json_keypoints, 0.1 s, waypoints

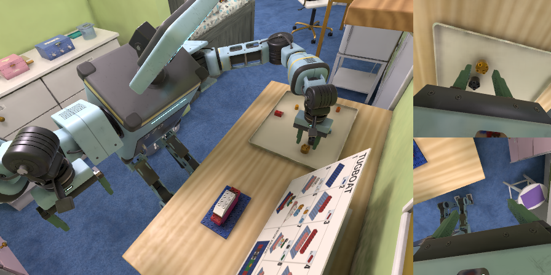R 301 -379 224, 0 0 -100, 0 -100 0, 110. L 579 279 50, 0 -1 -100, -99 -11 0, 48. Base. Camera 743 -357 718, -52 47 -71, 75 66 -11
{"right": {"points": [300.6, -378.5, 343.8, 300.7, -313.5, 223.8, 300.7, -443.5, 223.8]}, "left": {"points": [579.5, 279.7, 170.4, 545.7, 275.4, 50.5, 612.9, 282.5, 50.3]}, "base": [0.0, 0.0, 0.000]}

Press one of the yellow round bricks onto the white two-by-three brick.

{"right": {"points": [300.8, -377.8, 343.7, 300.8, -312.9, 223.7, 300.9, -442.9, 223.8]}, "left": {"points": [580.3, 279.2, 152.7, 546.0, 274.7, 32.9, 613.6, 282.5, 32.6]}, "base": [0.4, 0.7, 0.000]}
